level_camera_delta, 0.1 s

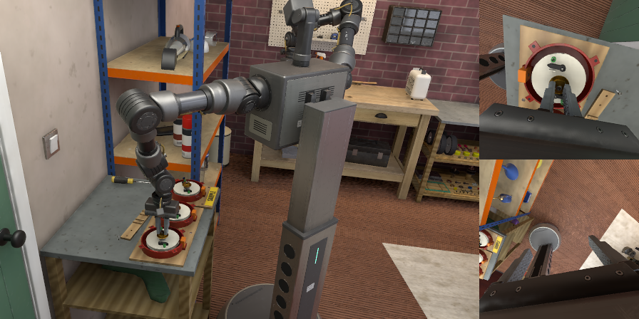R 282 497 1942, 0 100 0, 77 0 63, 110. L -215 871 1165, 0 100 0, -99 0 12, 16. Base. Camera 949, 3 44 90, 100 -7 0

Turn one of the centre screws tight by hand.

R500500500 L500500500500441500500 B500500500
